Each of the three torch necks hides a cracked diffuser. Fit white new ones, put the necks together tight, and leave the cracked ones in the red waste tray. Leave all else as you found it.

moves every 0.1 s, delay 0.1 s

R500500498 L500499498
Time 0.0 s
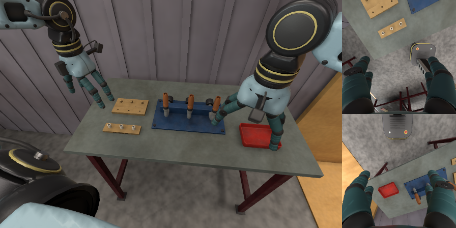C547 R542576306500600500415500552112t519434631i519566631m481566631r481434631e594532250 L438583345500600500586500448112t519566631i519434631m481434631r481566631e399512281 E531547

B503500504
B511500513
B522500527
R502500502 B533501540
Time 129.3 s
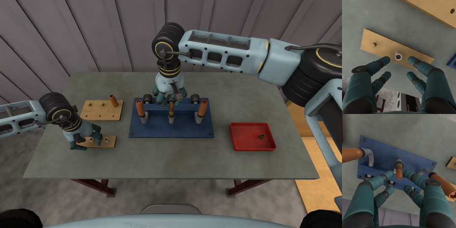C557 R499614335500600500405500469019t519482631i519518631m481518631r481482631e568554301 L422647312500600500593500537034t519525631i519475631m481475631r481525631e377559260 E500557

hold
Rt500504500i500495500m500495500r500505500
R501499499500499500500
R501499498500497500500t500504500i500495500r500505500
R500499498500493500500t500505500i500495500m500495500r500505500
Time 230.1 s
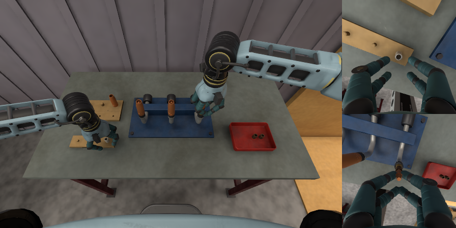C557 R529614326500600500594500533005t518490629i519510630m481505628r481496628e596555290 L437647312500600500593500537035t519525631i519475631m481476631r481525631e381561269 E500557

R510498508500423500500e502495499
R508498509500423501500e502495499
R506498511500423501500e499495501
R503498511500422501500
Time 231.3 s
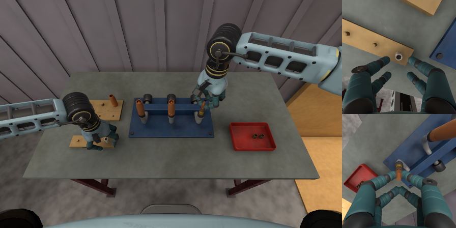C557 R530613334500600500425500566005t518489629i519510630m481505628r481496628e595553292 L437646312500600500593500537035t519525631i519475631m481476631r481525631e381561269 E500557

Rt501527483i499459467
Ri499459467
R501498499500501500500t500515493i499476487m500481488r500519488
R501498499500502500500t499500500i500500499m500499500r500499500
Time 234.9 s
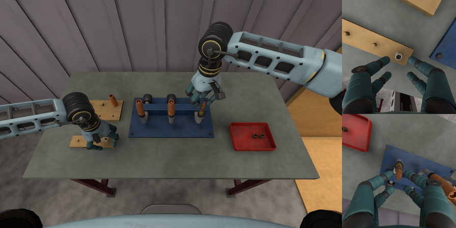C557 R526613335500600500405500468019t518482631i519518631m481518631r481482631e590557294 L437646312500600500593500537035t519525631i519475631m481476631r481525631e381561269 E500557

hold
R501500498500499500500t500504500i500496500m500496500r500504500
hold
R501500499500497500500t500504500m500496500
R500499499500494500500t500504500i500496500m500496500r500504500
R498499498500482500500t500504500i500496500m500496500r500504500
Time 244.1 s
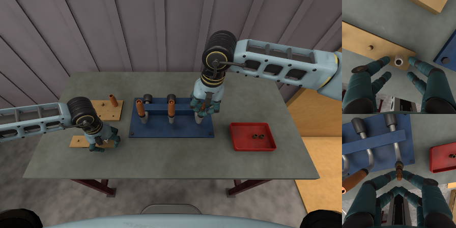C557 R527613326500600500599500490005t518490630i519511630m481504627r481495628e595555291 L437652312500600500593500537035t519525631i519475631m481476631r481525631e382563270 E500557

R513498504500422500500e505495497
R512498507500422500500e505495497
R510499509500422501500e502497499
R507498510500423501500
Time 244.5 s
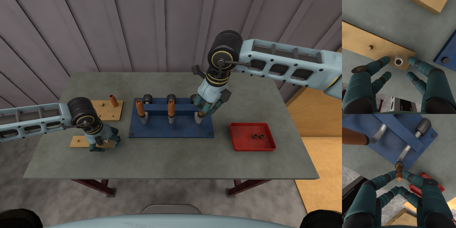C557 R530613327500600499573500568005t518490630i519511630m481504627r481495628e597554290 L437652312500600500593500537035t519525631i519475631m481476631r481525631e382564270 E500557

R505498511501423501500
R502498512501423501500
R500498512501423500500
R497498511500427500500
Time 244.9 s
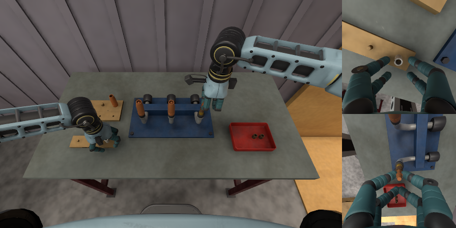C557 R532613330500600500498500600005t518490630i519511630m481504627r481495628e597553290 L437652312500600500593500537035t519525631i519475631m481476631r481525631e382563270 E500557

R496498509500434500500
R497498506500454500500
R498498503501474501500
hold
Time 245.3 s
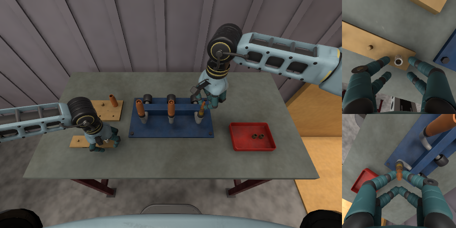C557 R531613334500600500432501573005t519490630i519511630m481504627r481495628e595554292 L437652312500600500593500537035t519525631i519475631m481476631r481525631e382564270 E500557

hold
R501499500500499500500
Ri500459467
hold
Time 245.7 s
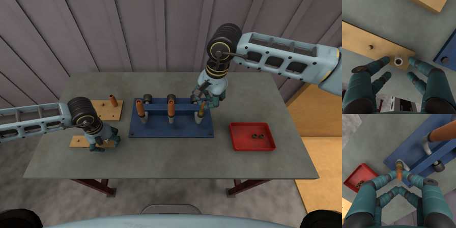C557 R530613334500600500425500566005t519490630i519511630m481504627r481495628e595554292 L437652312500600500593500537035t519525631i519475631m481476631r481525631e382564270 E500557

R501498500500501500500t500521488i500467478m500474481r500527481 Lt500494500i500505500m500505500r500495500
R501498499500502500500t500508497i500487495m500490495r500510495 Lt500488500i500511500m500511500r500489500
R501498499500505500500t500499500i500501500m500501500r500499500 Li500511500r500489500
R502499497500517500500t500497500i500503500m500503500r500497500 Lt500493498i500512497m500512497r500488497
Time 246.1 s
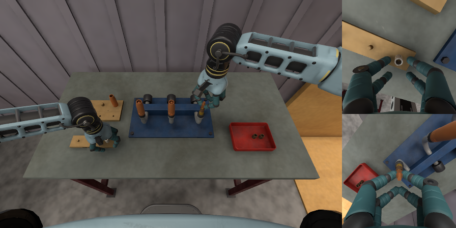C557 R531613334500600500425500566006t519490630i519512630m481505627r481495628e594554292 L437652312500600500593500537026t519520631i519478631m481479631r481522631e382564270 E500557

R504499495500531500500t500497500i500504500m500504500r500496500 Lt500498500i500503500m500503500r500497500
R505500492500549500500e505498497 Lt500492497i500511496m500511496r500489496
R505499489500563500500i500501500 Lt500483493i500523489m500521489r500478489
R503499487500573500500 Lt500475486i500535477m500532478r500467478
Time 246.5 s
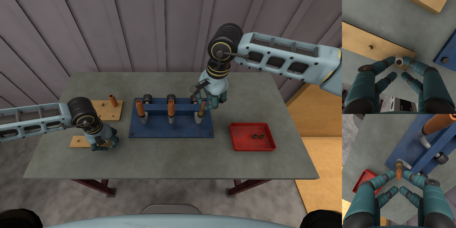C557 R531613333500600500445500584013t519486630i519515631m481508628r481491628e595553291 L437652312500600500593500537012t519514630i519486630m481489630r481512630e382564270 E500557

R502499487500577500500 Lt500479489i500531481m500523485r500477485
R499500487500578500500 Lt500483492i500528485m500519489r500482489
R497500487500578500500t500499500m500503501r500498501 Lt500485493i500526486m500516491r500484491
R494500488500578500500t500498500i500501500m500505502r500495502 Lt500486494i500524488m500515492r500485492
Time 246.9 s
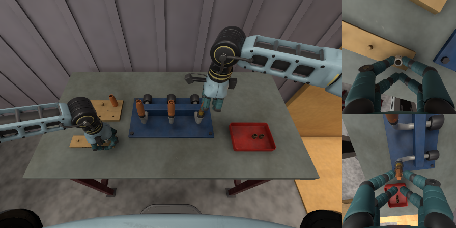C557 R532613329500600500522500597014t519486630i519516631m481509628r481490628e597553290 L437652312500600500593500537008t519511629i519487630m481495627r481505627e382564270 E500557

R492500490500578500500t500497500m500506502r500495502 Lt500487494i500523489m500514493r500487493
R490500492500578500500e494500504 Lt500487495i500522490m500513494r500488494
R489500494500579500500i500501501m500504502r500497501 L500499499t500488495i500521490m500512494r500489494
R488499497500579500500t500499501r500497501 Lt500489496i500520491m500511495r500490495
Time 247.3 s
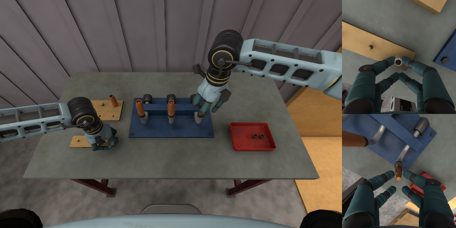C557 R529613327500600500588500548017t519483630i519516631m481514630r481486630e597555290 L437652312500600500593500537009t519511630i519486630m481495627r481506627e382564270 E500557

R488499499500579500500m500502501 Lt500490496i500517492m500509496r500491496
R489499502500578500500i500501500 Lt500491497i500516493m500507497r500493497
R490500504500578500500m500501500 Lt500492497i500514494m500506497r500494497
R491500506500578500500r500499500 L501499499i500513495m500505498r500495498
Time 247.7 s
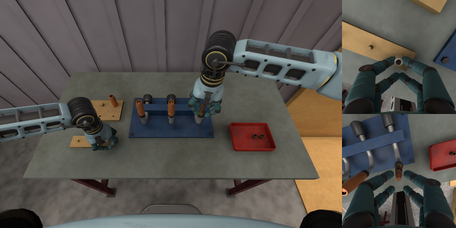C557 R526613326500600500594500465019t519482631i519517631m481517631r481483631e594555292 L437652312500600500593500537009t519512630i519487630m481495628r481506628e382564270 E500557

R493500508500578500500 Lt500493498i500511496m500503499r500497499
R495499510500578500500e491501505 Lt500494498i500510496m500502499r500498499
R497499511500578499500e491499505 Lt500495498i500509496m500501499r500499499
R500499511500579499500 Lt500496499i500508497m500500499r500500499
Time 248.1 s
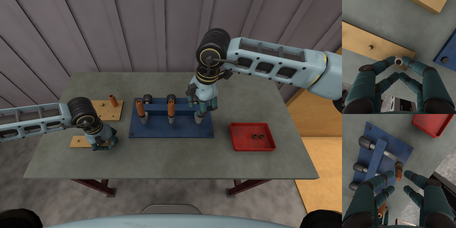C557 R523613329500600499535500406020t519482631i519518631m481518631r481482631e591556293 L437652312500600500593500537010t519513630i519486631m481494628r481507628e382564270 E500557

R502500511501579499500 Li500506498m500499500r500501500
R506500510501579500500 Li500507497m500501500r500499500
R508500509501577500500 Lt500494498i500509497m500502500r500498500
R509499507500573500500
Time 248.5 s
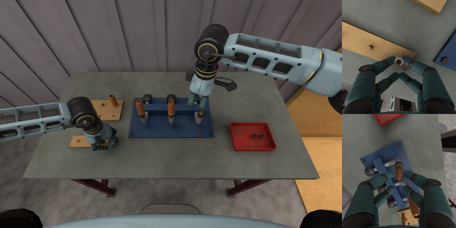C557 R523613333500600500452500412020t519482631i519518631m481518631r481482631e590556294 L437652312500600500593500537011t519513631i519486630m481493628r481508628e382563270 E500557

R509499505500566500500 Lt500495498i500508497m500501500r500499500
R507499503500546500500 Lt500496498i500506498m500499500r500501500
R505500500500526500500 Lt500497499i500504499m500497501r500503501
R502500499 Lt500498499i500503499m500496501r500504501
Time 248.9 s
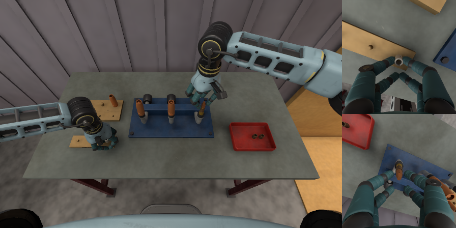C557 R526613335500600500406500466020t519482631i519518631m481518631r481482631e590557294 L437652312500600500593500537010t519513631i519486631m481493629r481508629e382563270 E500557

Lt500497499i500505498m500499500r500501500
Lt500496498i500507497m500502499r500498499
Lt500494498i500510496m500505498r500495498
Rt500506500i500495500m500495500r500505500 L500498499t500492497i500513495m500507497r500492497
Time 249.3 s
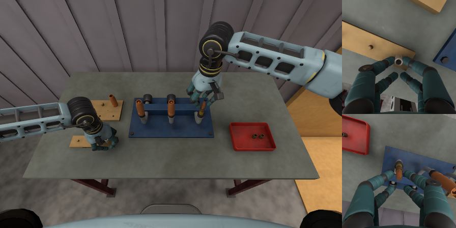C557 R526613335500600500403500475020t519482631i519518631m481518631r481482631e591557293 L437652312500600500593500537011t519513631i519486631m481491629r481510629e382563270 E500557

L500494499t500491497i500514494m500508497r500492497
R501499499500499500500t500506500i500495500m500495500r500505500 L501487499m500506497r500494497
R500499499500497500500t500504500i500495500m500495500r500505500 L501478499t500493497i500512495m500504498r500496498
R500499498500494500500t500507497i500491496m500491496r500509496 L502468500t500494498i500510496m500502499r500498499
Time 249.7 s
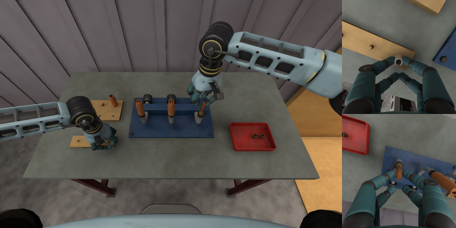C557 R526613335500600500403500475011t519487632i519514631m481513631r481486631e591557293 L437650312500600500593500537010t519512630i519486630m481494628r481507628e382563269 E500557

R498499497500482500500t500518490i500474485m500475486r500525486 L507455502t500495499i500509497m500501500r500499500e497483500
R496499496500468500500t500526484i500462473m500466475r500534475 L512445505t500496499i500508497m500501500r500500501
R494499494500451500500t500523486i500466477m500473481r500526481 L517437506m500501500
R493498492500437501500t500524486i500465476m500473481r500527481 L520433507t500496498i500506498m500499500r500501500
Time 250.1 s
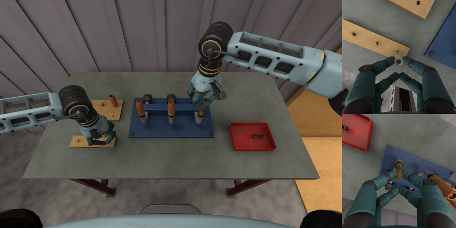C557 R526613335500600500408500460005t519490630i519511630m481505628r481495628e590557294 L438638313500600501593500538010t519513631i519486630m481493628r481507628e380558268 E500557

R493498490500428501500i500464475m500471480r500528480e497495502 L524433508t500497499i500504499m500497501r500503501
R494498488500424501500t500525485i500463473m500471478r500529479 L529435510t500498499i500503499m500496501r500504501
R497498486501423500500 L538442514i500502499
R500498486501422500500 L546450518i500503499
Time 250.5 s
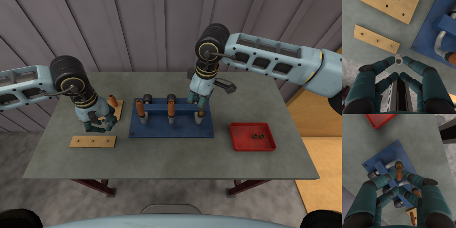C557 R523613332500600500457500410005t519490630i519511630m481505628r481495627e590556294 L445618316500600501593500538011t519513631i519486631m481491629r481510629e382553272 E500557

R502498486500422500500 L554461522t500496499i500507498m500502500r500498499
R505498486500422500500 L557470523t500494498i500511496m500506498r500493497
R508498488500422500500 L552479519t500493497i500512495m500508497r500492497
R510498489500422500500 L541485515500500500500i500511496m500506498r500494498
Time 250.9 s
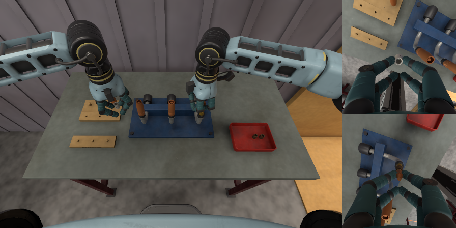C557 R523613328500600500540500408005t519490630i519511630m481505628r481495627e591556293 L460604322500600500593500538011t519513631i519486631m481492629r481509629e393549285 E500557

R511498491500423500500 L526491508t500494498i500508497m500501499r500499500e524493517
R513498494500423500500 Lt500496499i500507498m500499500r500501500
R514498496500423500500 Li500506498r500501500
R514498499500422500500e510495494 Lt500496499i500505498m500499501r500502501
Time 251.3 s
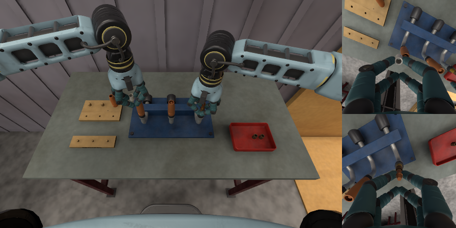C557 R526613326500600500595500469005t519490630i519511630m481505628r481495627e594555291 L470600326499600499593501538010t519513631i519486631m481493628r481507628e402547292 E500557

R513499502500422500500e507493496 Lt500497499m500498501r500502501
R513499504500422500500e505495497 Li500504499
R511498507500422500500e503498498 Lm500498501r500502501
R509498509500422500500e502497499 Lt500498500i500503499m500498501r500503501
